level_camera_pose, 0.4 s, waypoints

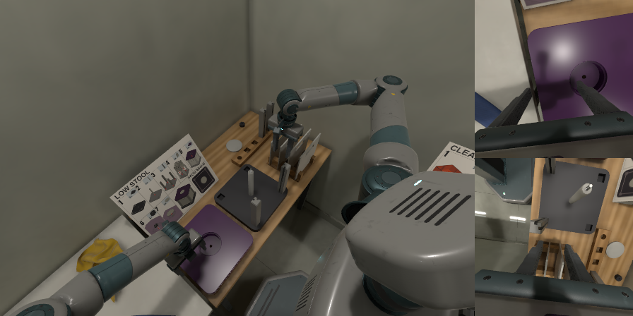R 151 757 624, 0 100 -1, -77 1 64, 51. L -221 923 232, 0 100 0, 64 0 77, 109. Base. Camera 1018, -4 79 62, 100 5 0
R538689406500600499423501564051 L445731308500600500564500577109 B500500500

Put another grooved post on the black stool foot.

R533689437500600500423501564051
